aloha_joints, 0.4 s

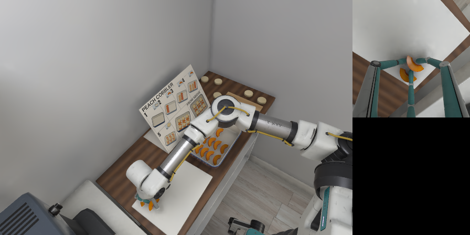R joints 100 0 -111 78 102 -72 -16, 604 128 23, 0 0 -100, -2 100 0, 32, tips 0 -23 199, 19 11 199, -20 11 199. Torso joints 343. Base. Camera 301 315 989, 36 -53 -77, -87 -48 -7
[1.747, 0.005, -1.931, 1.369, 1.778, -1.249, -0.282, 0.18, 0.000, -0.023, 0.199, 0.019, 0.011, 0.199, -0.020, 0.011, 0.199, 0.343, 0.000, 0.000, 0.000]

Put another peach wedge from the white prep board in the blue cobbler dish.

[1.746, 0.005, -1.932, 1.368, 1.777, -1.249, -0.282, 0.08, 0.000, -0.017, 0.198, 0.013, 0.007, 0.197, -0.014, 0.008, 0.197, 0.343, 0.000, 0.000, 0.000]
